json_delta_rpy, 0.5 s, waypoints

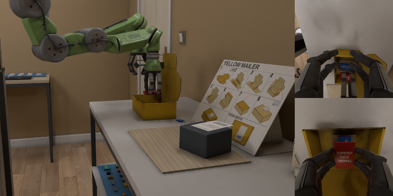R 585 0 892, 0 0 -100, 4 100 0, 47, tips 19 -29 146, 18 34 146, -18 33 146, -18 -30 146. L 566 170 962, 0 -8 -100, 100 0 0, 28, tips 19 22 146, 18 -22 146, -18 -22 146, -18 22 147. Base. Camera 159 -1356 1123, 28 94 -18, 96 -28 0

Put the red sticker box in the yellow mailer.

{"right": {"position": {"x": 8.7, "y": -0.9, "z": -52.4}, "grip": 0.26, "thumb": {"thumb_x": -0.1, "thumb_y": 8.1, "thumb_z": -1.7}, "index": {"index_x": 0.0, "index_y": -12.1, "index_z": -2.3}, "middle": {"middle_x": 0.0, "middle_y": -11.8, "middle_z": -1.9}, "ring": {"ring_x": 0.0, "ring_y": 10.1, "ring_z": -2.3}}, "left": {"position": {"x": 0.4, "y": 0.3, "z": -0.3}, "thumb": {"thumb_x": 0.0, "thumb_y": -0.4, "thumb_z": 0.0}, "index": {"index_x": 0.0, "index_y": -0.5, "index_z": -0.1}, "middle": {"middle_x": 0.0, "middle_y": -0.2, "middle_z": 0.1}, "ring": {"ring_x": 0.0, "ring_y": -0.7, "ring_z": -0.5}}, "base": {"forward": 0.1, "left": 0.0, "turn_left": 0.0}}
